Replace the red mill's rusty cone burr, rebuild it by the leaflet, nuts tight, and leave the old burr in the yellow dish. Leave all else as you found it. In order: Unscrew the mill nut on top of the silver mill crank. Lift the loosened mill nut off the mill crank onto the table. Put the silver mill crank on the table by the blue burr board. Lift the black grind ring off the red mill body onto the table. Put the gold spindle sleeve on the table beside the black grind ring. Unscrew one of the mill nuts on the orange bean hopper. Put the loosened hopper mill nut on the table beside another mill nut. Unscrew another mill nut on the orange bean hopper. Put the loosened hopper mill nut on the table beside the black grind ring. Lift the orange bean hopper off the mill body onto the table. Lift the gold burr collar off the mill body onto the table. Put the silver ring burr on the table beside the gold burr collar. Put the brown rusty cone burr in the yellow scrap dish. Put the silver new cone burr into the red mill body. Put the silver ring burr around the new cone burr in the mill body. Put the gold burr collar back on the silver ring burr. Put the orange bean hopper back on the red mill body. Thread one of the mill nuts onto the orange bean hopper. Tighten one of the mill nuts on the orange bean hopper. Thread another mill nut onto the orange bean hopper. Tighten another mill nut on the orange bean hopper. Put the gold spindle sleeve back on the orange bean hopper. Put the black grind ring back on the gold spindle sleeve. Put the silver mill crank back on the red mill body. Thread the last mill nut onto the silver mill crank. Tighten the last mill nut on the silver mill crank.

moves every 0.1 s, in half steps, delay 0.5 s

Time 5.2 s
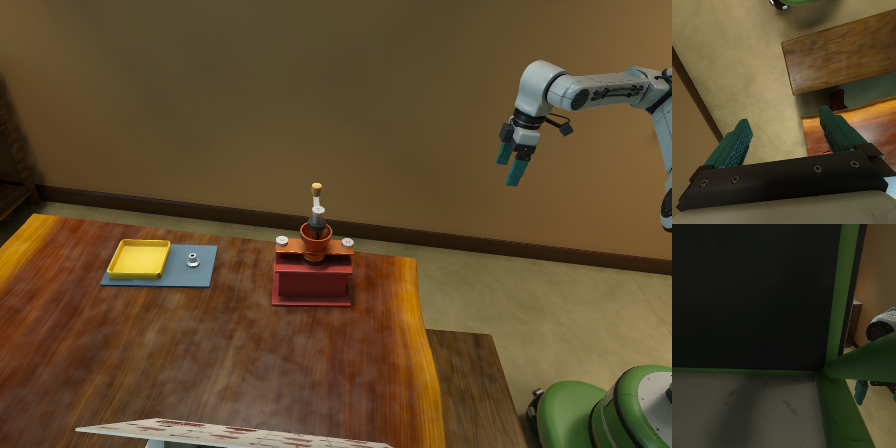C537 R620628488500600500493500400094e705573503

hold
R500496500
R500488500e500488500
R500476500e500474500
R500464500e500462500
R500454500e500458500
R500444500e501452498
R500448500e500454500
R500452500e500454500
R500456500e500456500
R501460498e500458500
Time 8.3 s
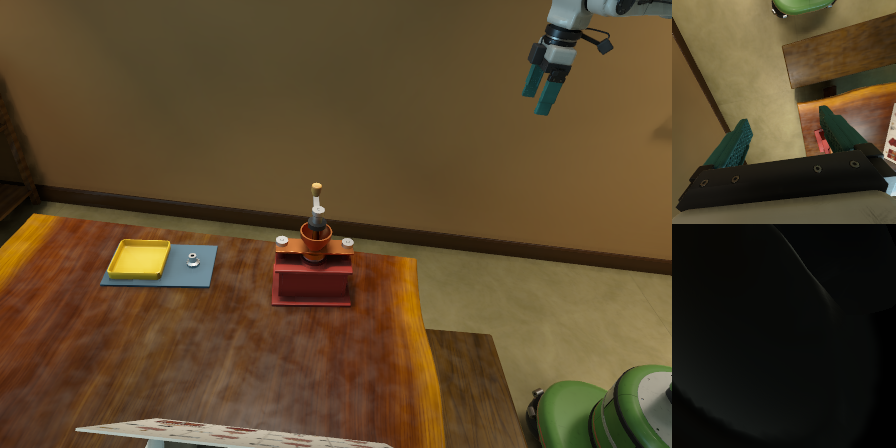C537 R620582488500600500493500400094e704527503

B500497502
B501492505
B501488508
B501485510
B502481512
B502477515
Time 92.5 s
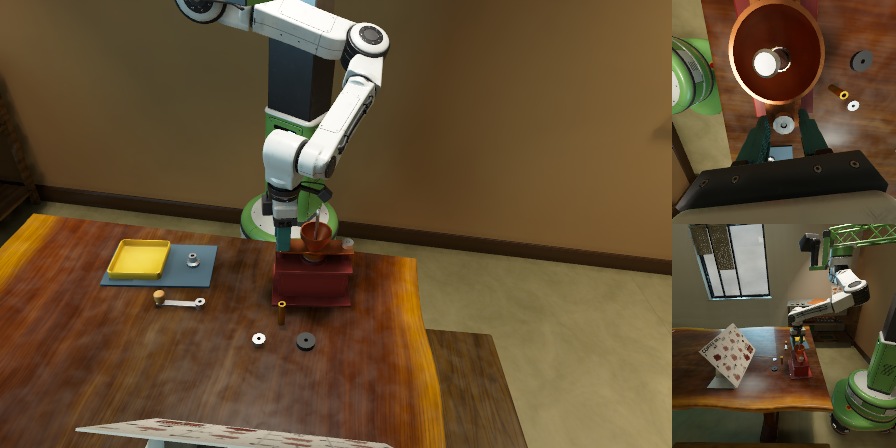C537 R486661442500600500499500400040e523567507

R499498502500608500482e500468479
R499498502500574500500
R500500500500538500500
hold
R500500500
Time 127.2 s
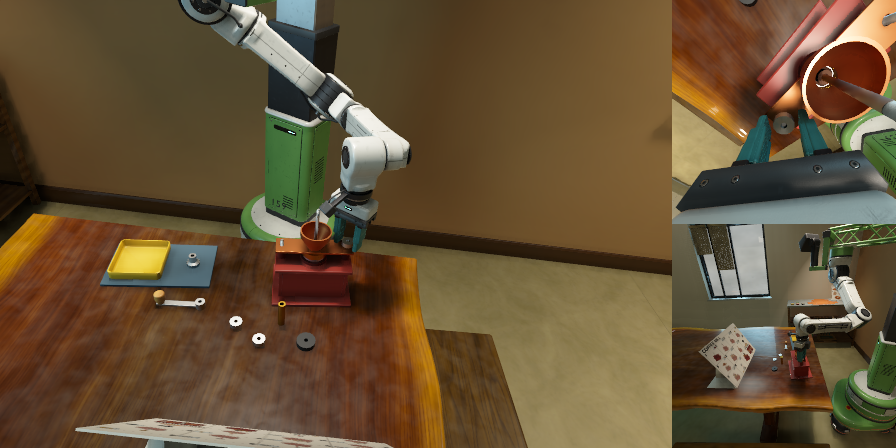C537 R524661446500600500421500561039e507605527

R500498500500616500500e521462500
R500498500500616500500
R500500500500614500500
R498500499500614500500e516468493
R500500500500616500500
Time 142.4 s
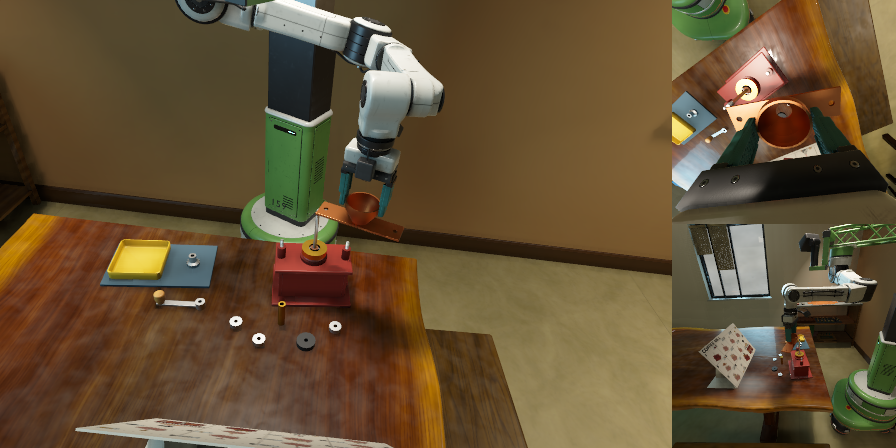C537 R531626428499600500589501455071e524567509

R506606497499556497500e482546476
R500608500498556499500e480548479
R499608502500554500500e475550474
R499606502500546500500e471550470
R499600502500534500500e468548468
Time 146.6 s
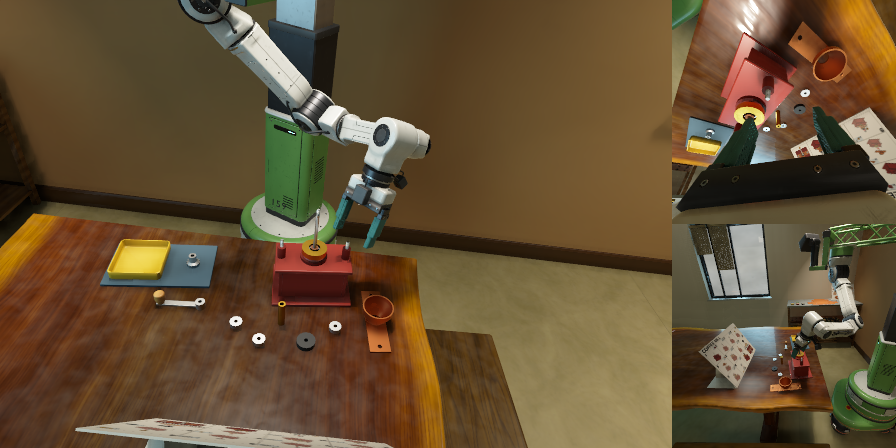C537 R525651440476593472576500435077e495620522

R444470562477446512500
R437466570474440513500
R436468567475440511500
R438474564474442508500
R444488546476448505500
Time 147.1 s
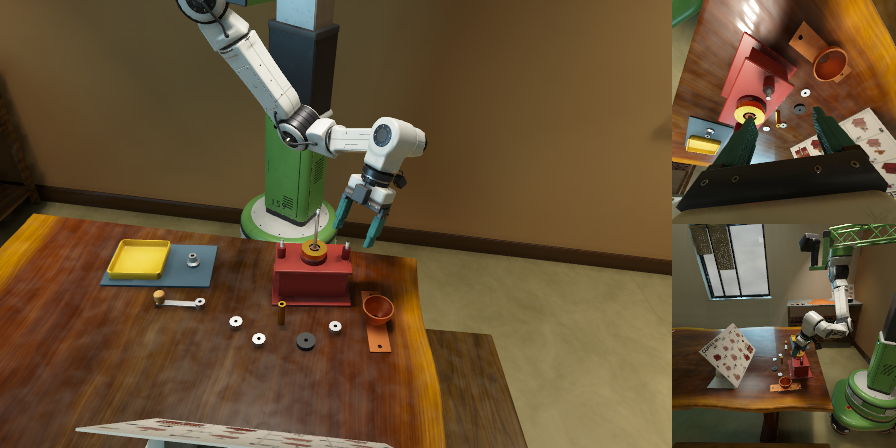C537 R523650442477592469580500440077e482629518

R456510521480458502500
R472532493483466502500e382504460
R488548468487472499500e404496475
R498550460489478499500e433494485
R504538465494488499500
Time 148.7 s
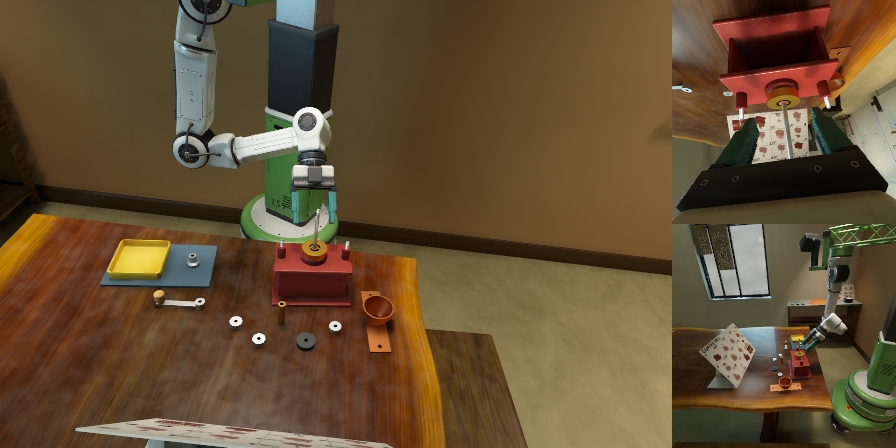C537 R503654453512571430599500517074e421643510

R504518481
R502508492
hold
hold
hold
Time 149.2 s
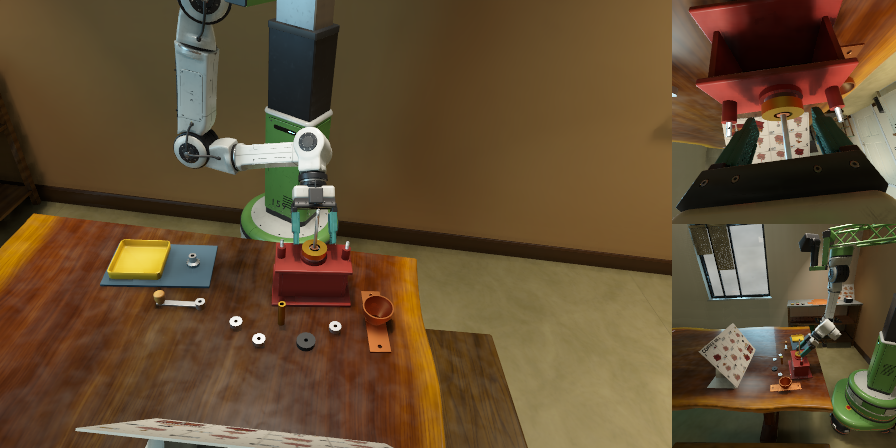C537 R505664443512571430599500517074e422643511

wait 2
R499474502
R499446502
R502426501
R500420500
R500418500
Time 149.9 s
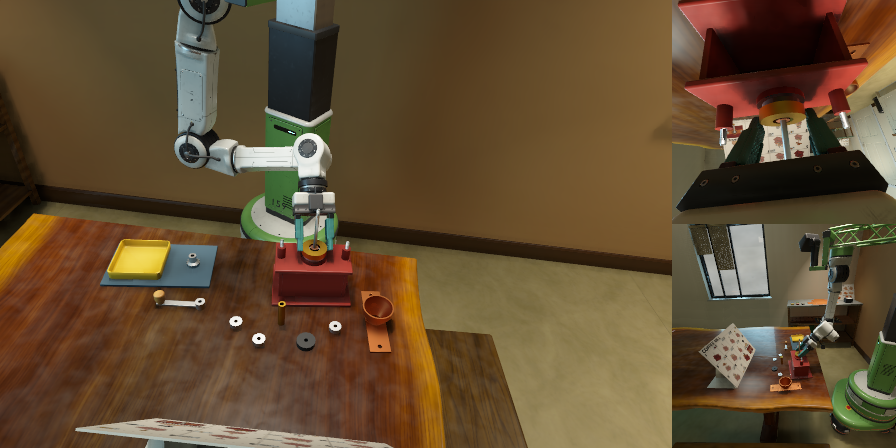C537 R505665442512571430598500517058e422643511

R500418500
R500418500
R498418499
R489426496
R475440491
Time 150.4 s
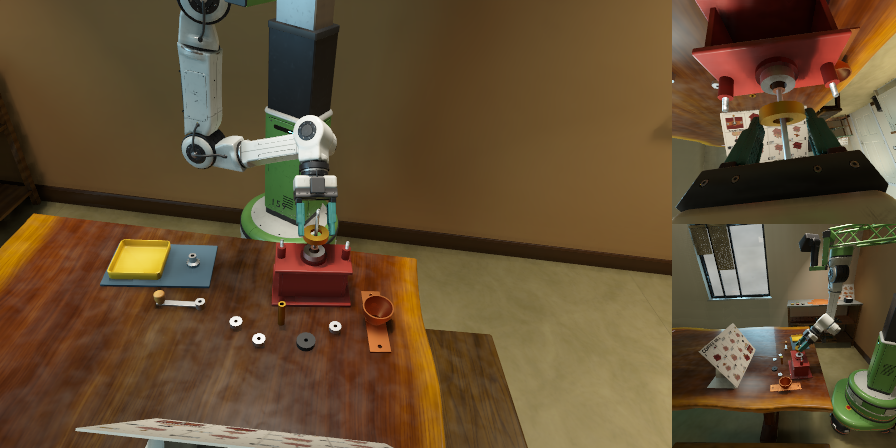C537 R505649442512571431598500518058e430644513

R449474480
R428510473
R410536467e379502475
R406546467e355492472
R407552465e346480479
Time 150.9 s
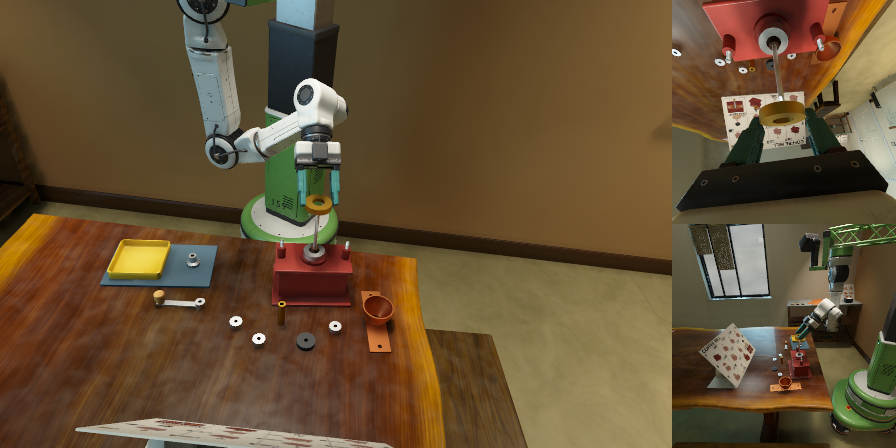C537 R504629441512571430598500518058e444643514

R410562467e353468495
R419574472e367462507
R429584476e389460517
R444594482e415464520
R458602485e441472519
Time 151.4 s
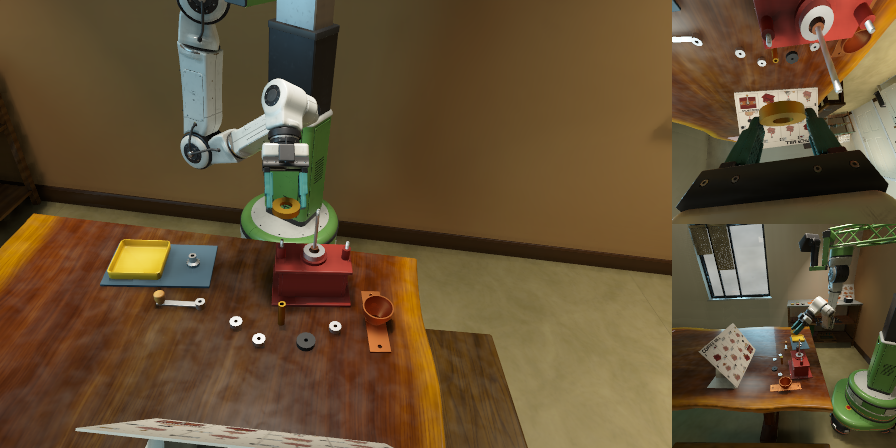C537 R483635434512571430598500517058e415642510

R474610492e467484518
R486612497e487494515
R496610500e503502511
R499606502e511506509
R502588501e515508506
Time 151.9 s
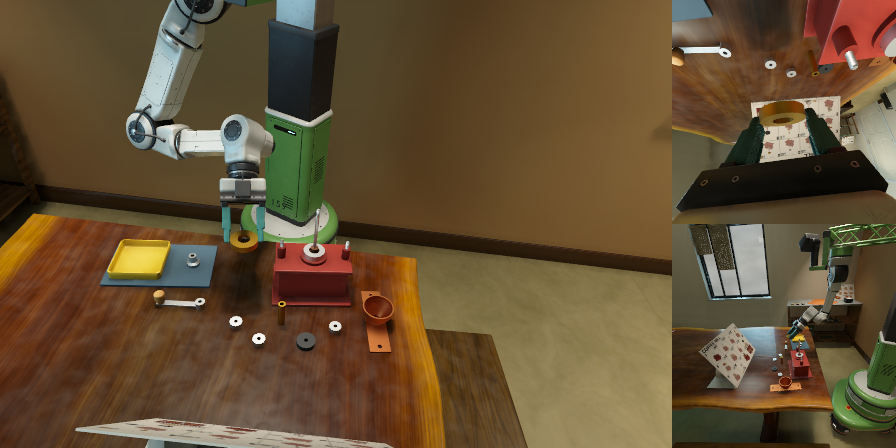C537 R465657427512571430598500517058e388633514

R502566501e514508503
R502542501e511504501
R499524502500500500517e506502501
R500510500e503502499
hold
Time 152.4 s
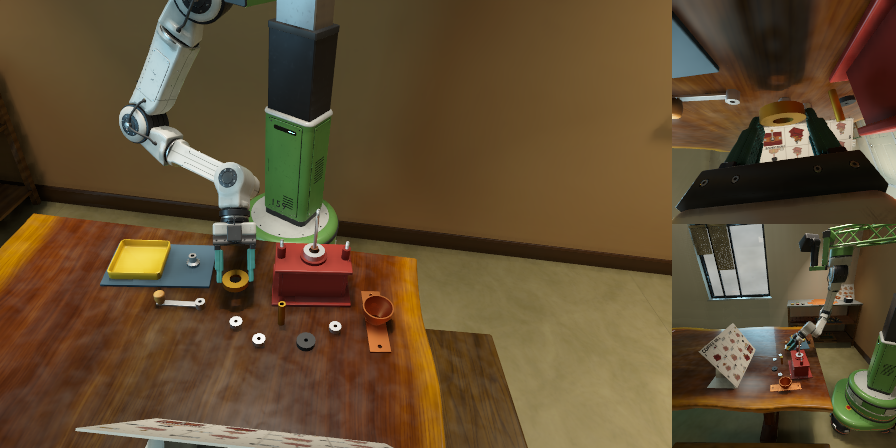C537 R462685426512571430599500517058e389633517

hold
hold
hold
hold
hold
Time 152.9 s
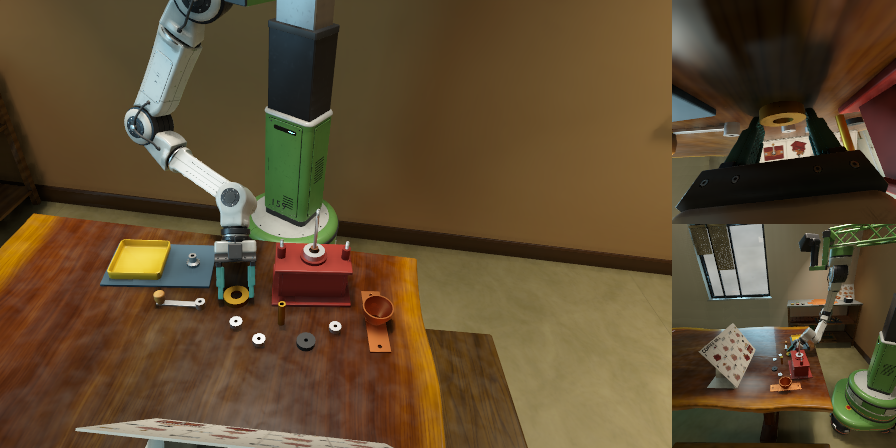C537 R462694426512571430599500517058e390634517

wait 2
R500476500
R500450500500500500497
R500424500e484490496
R500408500e482490492
R502398501e487492490
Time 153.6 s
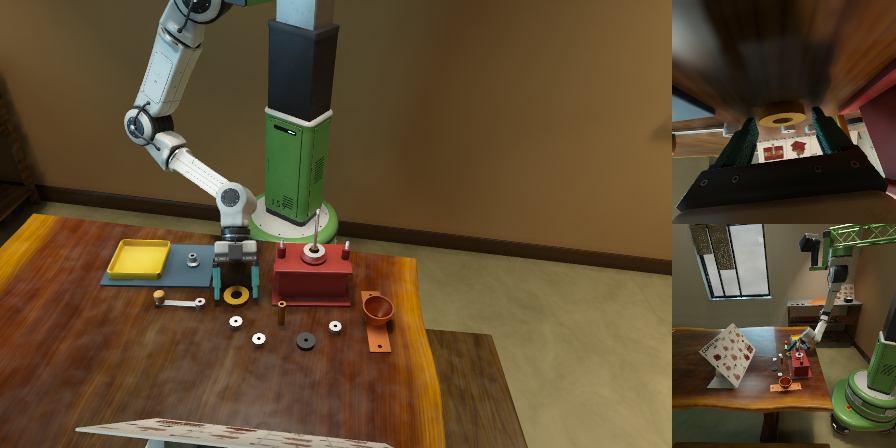C537 R462694426512571430599500517075e390634517

R504396505500500500497e496498491
R513398510e509504489
R526404519e526514487
R546418533e545522486
R561436546500502500497e558526487
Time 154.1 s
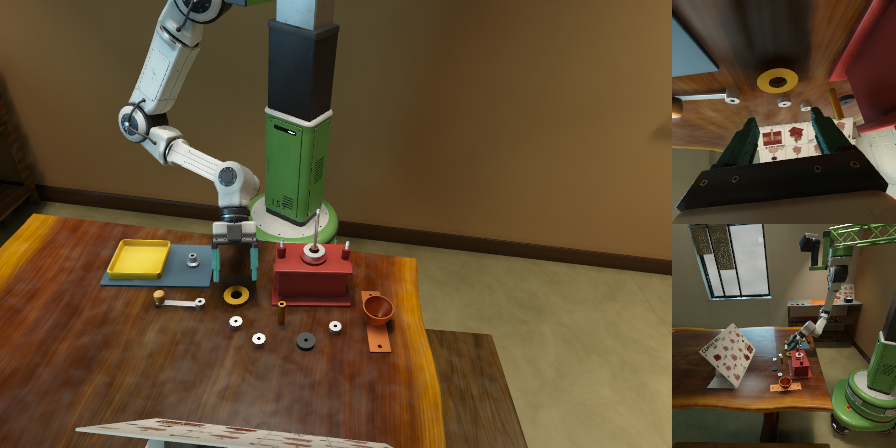C537 R462674426512571430598500517072e387632516

R574460556e568528490
R580480562e570526494
R583496564e570524498
R583504564e568520502
R582508563e567518504
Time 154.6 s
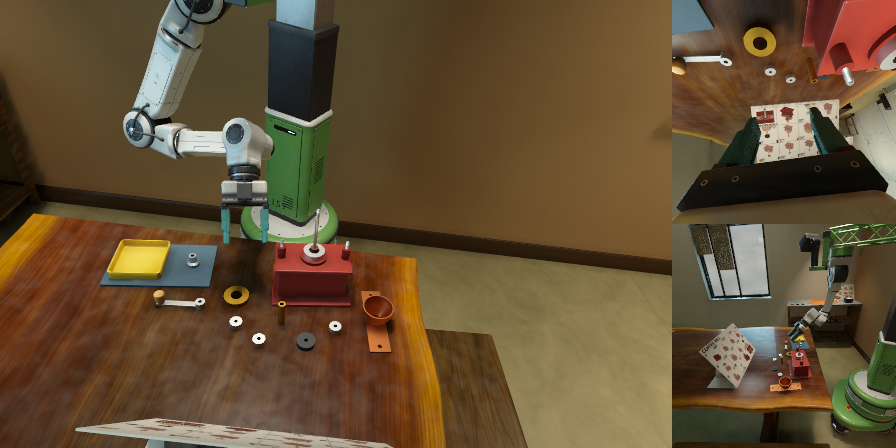C537 R471651433512571430599500517066e394635513

R577510558
R563516538
R547520518
R528524500
R514522487
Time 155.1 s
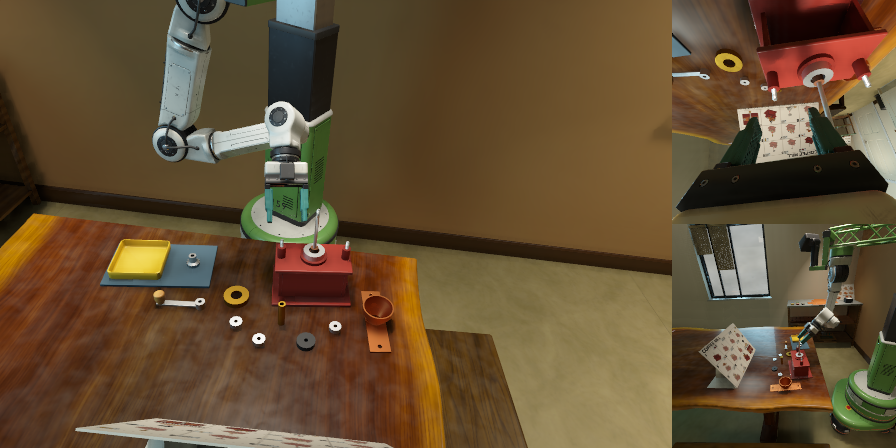C537 R492650449512571430599500517066e412641512

R504514489
R500504496
hold
hold
hold
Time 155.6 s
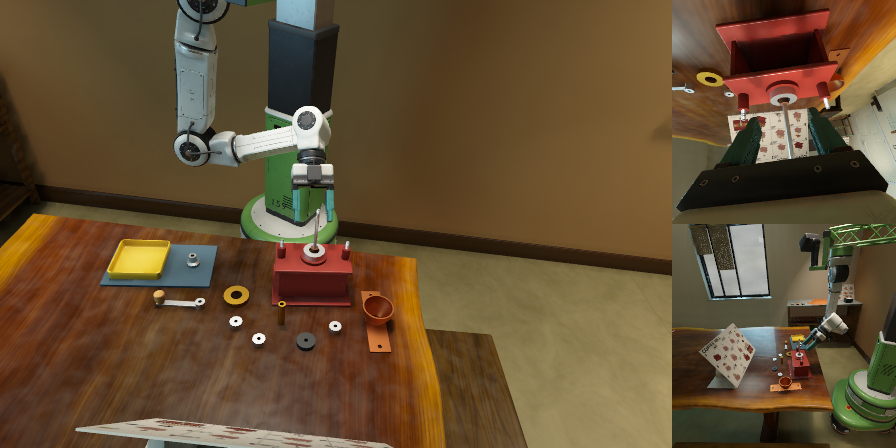C537 R503655453512571430599500517066e421643513

R503518483
R506536465
R508546454
R509544457500498500477
R504532468
R503518483
R501506494
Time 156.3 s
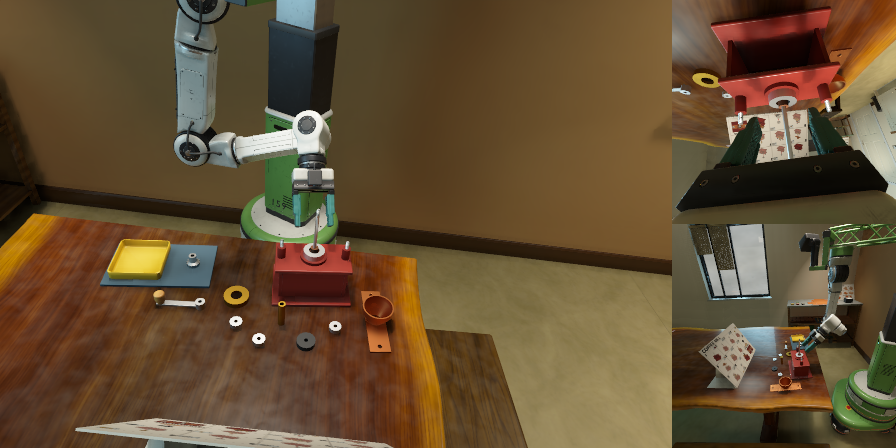C537 R504658450512571430599500517066e421643513

hold
hold
hold
hold
R500498500500500500493
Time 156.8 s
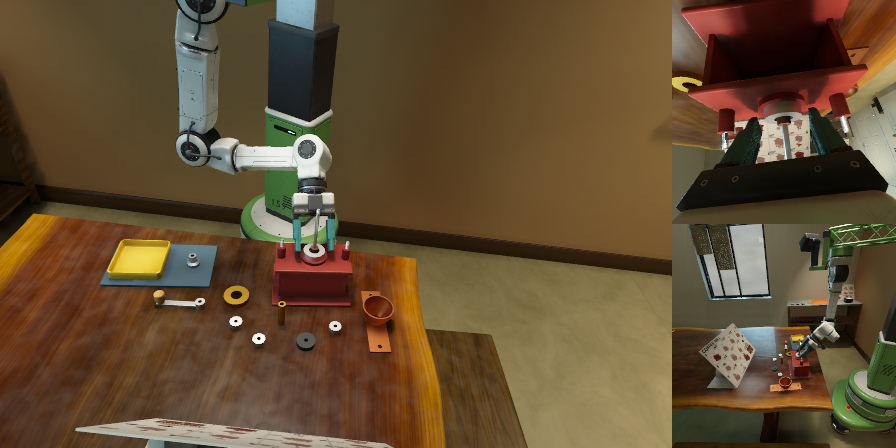C537 R505666442512571431598500517059e423643514

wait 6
R500474500
R500450500
R500432500
R500426500
R502422501
R500422500
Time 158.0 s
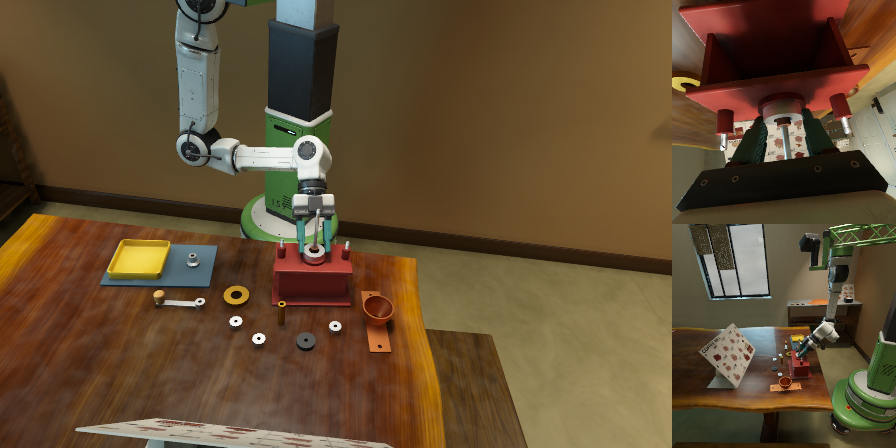C537 R505666442512571431598500517049e423643514

R500422500
R500422500
R500422500
R496428500
R480450502498502499500
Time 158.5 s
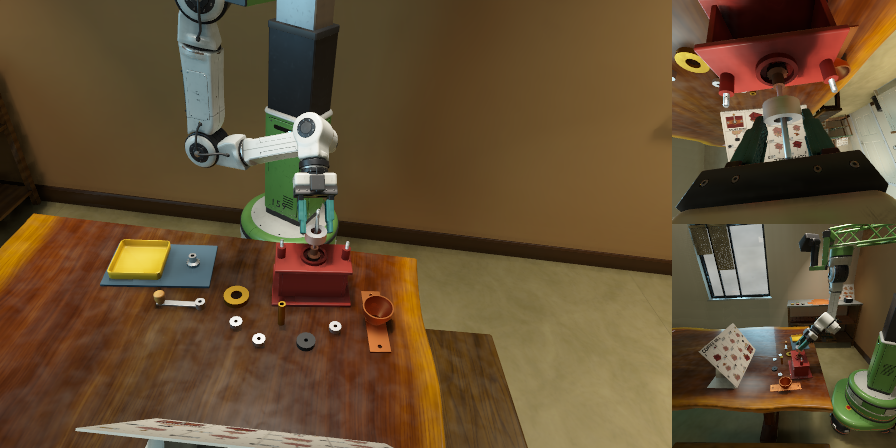C537 R505648442512571431598500518049e432644514

R461476508500504500500
R436506512500506500500
R416528514500510500500e392504491
R403540513500512500500e363496486
R403542513499512502500e357484488
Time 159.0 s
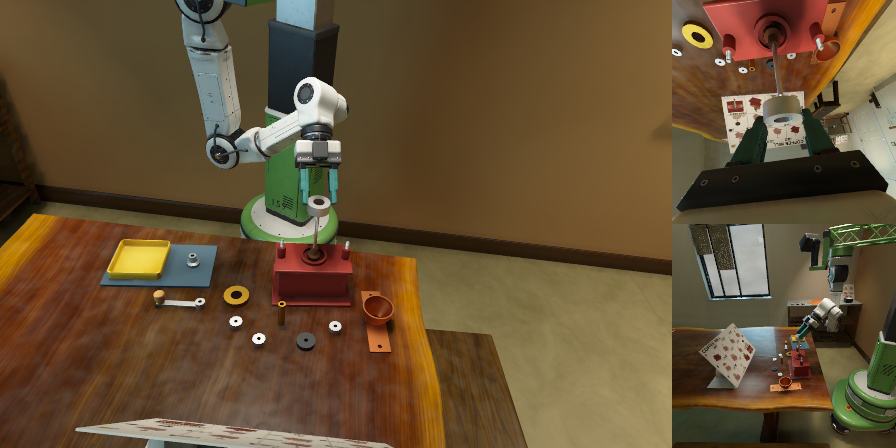C537 R504629442512571431598500517049e444643514

R404550514500514500500e357472497
R409558515500514500500e365464503
R420570512500514500500e378458511
R434582511502512501500e402458518
R451594509502512501500e432466519
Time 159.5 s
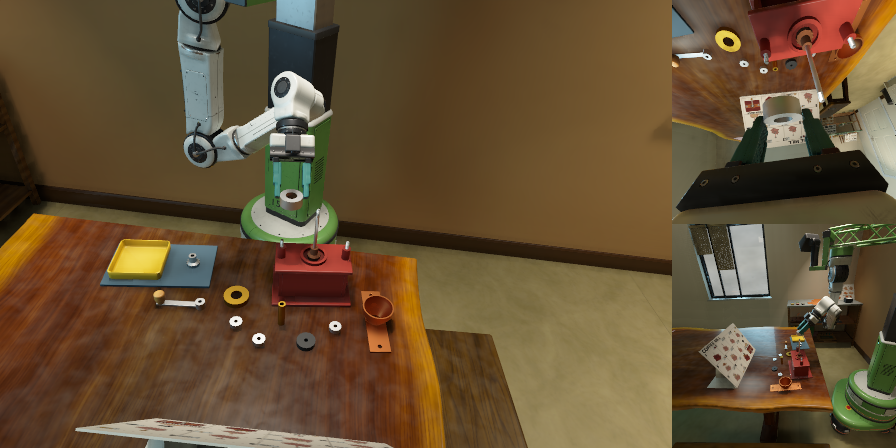C537 R485633445507571430600500510049e416642513

R464600507500512500500e458478517
R479604504500512500500e483492513
R489604503500512500500e503502511
R496602502500512500500e515508506
R499598502500508500500e517508503
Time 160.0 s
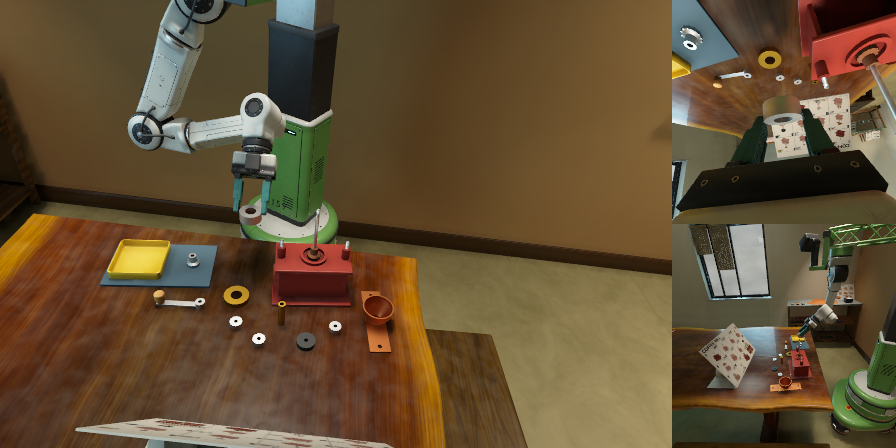C537 R464652449499571429600500498049e388632516

R500578500501504498500e513506501
R500556500e509504500
R501536503e505504499
R501522503502500501517e505502499
hold
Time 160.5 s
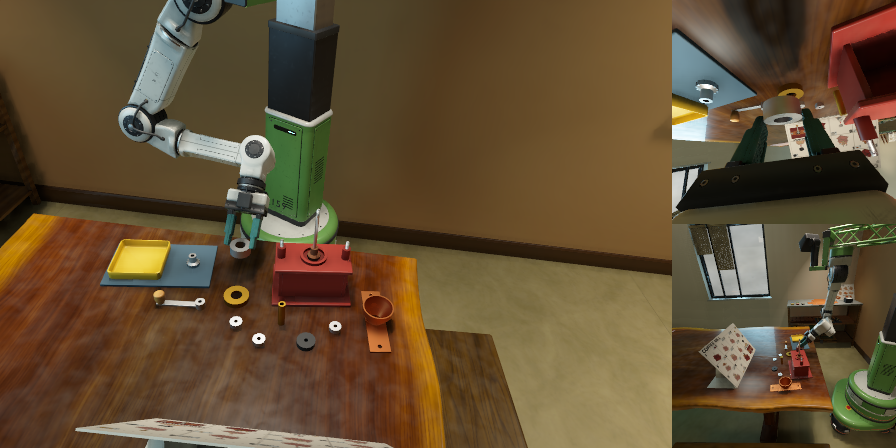C537 R460679449490571430599500487049e388632518

R500500500500500500500
R500500500
R500500500
hold
hold
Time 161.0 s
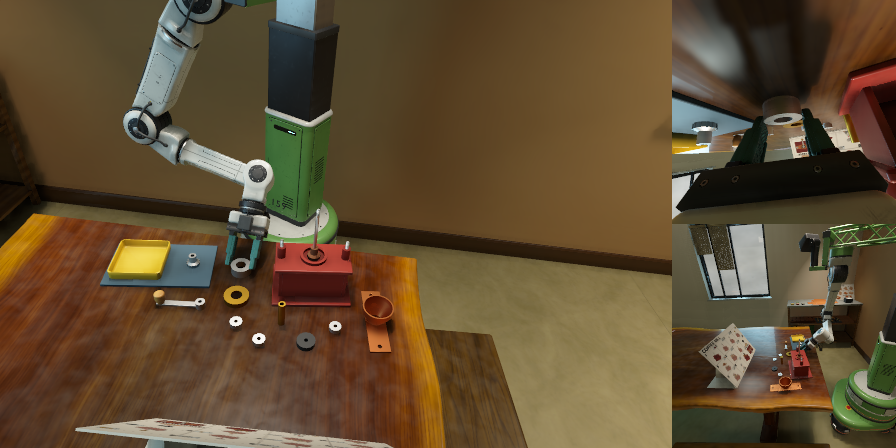C537 R460691449490571431599500485049e389633518

hold
R500476500
R502452501500498500491
R510428503500496500500e492496498
R521412503500492500483e496500491
R540408507500486500500e511506488
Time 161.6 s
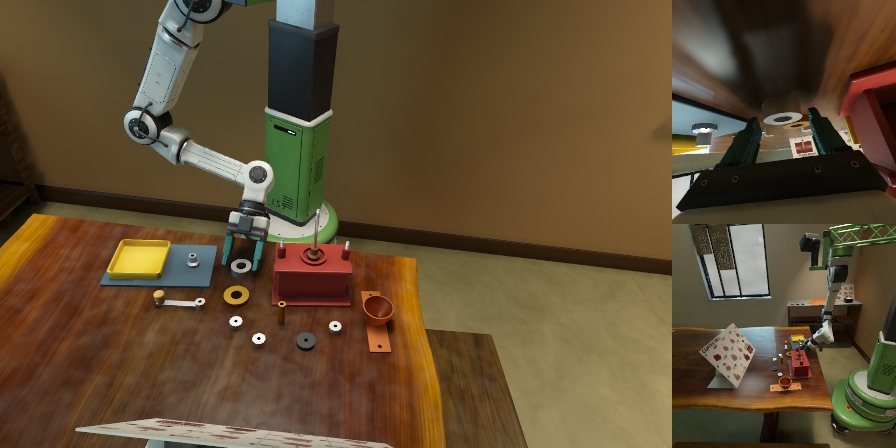C537 R460691449490571430599500486066e389633518

R557418509499484502475e530516487
R575430513499484502500e552524486
R585442516500484500488e567530488
R593448519498482499500e575530490
R593454519498482499500e582528494
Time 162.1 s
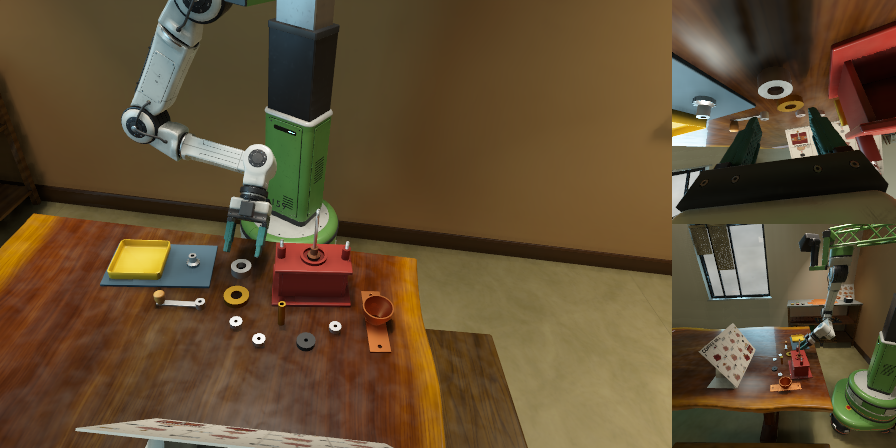C537 R463675450493571430600500490063e389633517

R591454518500484500500e584524497
R586460515500484500500
R573474505500488500500
R552492493500492500500
R530508485
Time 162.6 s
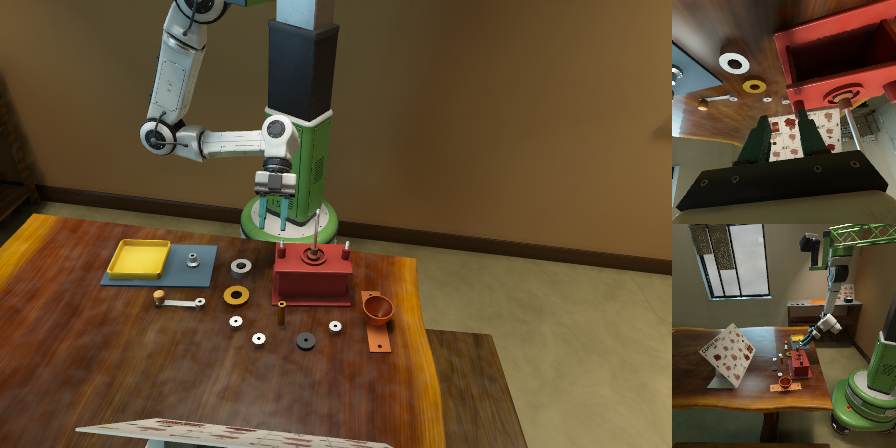C537 R484659454504571429600500506038e406640514

R514516483
R505512487
hold
hold
hold
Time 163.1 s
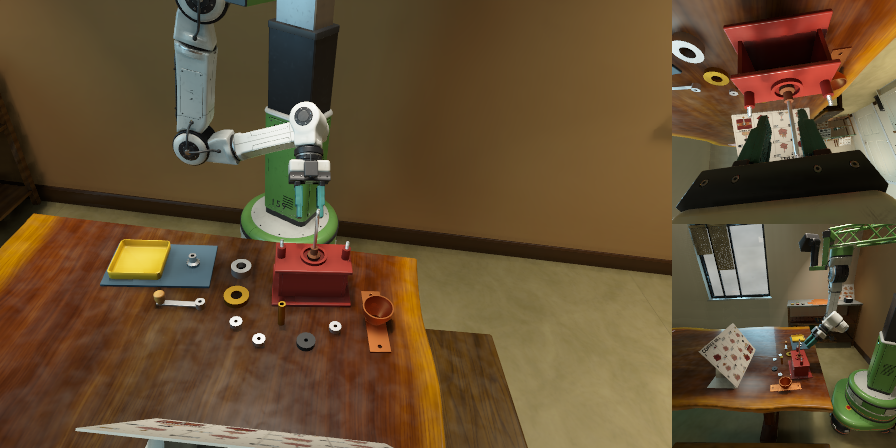C537 R502652455511571430599500516038e422643515

hold
R503516483
R506534465
R507546456
R509546457500500500474
R504534468
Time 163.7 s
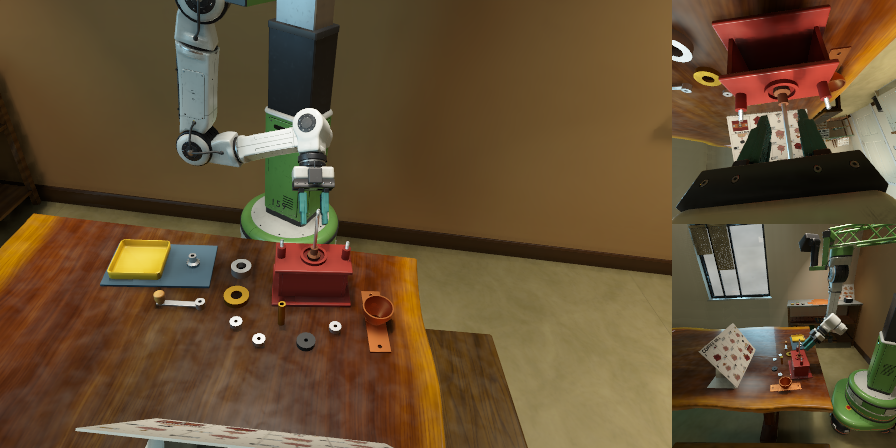C537 R503654452512571430599500517038e422643515

R504518481
hold
R501502498
hold
hold
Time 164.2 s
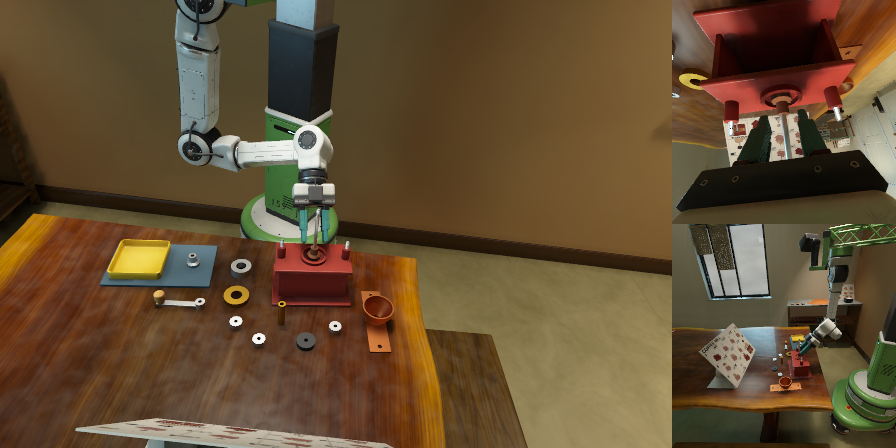C537 R505664443511571430599500516038e424643515

hold
R500500500500498500495
hold
R500500500500500500500
hold
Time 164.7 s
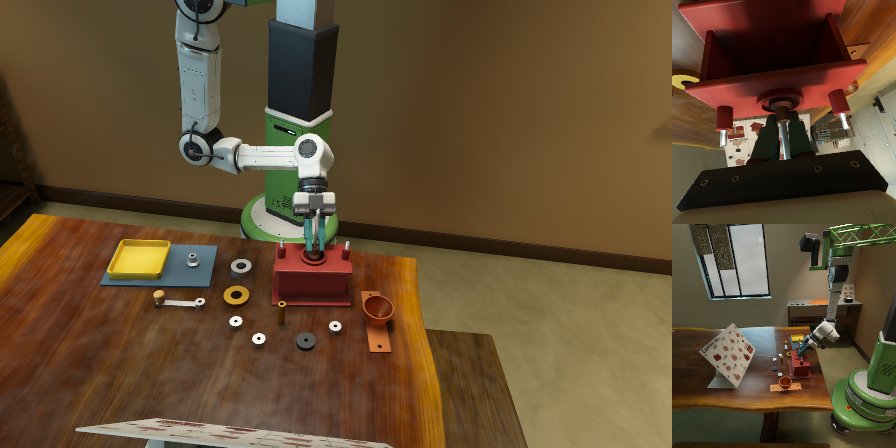C537 R505665442512571430599500516017e424643515

R500496500
R500476500
R500450500
R500430500
R500420500
R500418500
R500418500
R500418500
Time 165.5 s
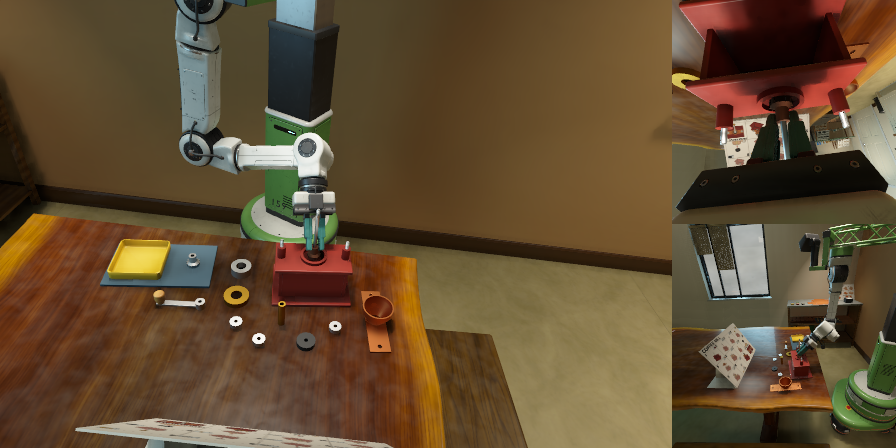C537 R505662442512571430599500517017e426643515

R500420500
R496424500
R488434500
R467462502500504500500
R443494502500508500500
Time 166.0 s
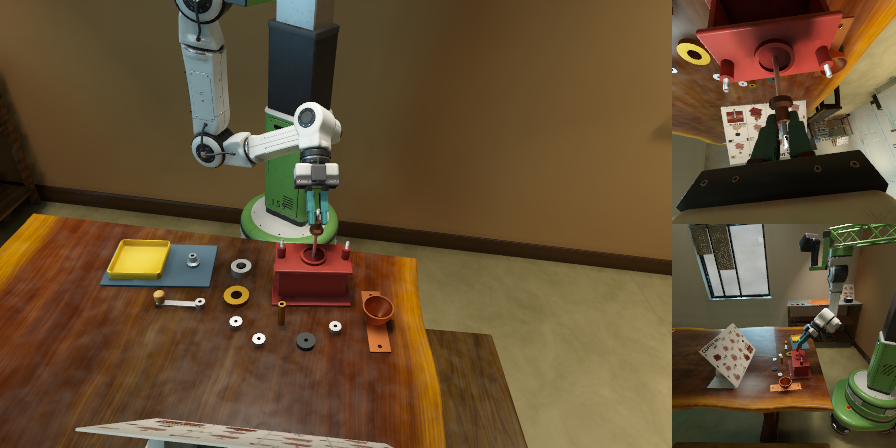C537 R505641442512571431599500517017e437644515

R417522504500514500500
R400536505500520500500e385504496
R391544505499522502500e369494496
R390544504499524502500e371486500
R389544506500526500500e376478512
